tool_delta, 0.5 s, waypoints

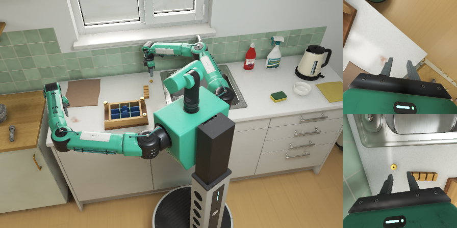R -174 1308 1772, 1 100 0, 29 -1 -96, 40. L -673 1260 1290, 0 100 0, -80 0 -60, 40. Base. Camera 1408, -1 70 72, 100 2 0

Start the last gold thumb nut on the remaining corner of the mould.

R507478537501500496500 L500500500500499499500 B500499500
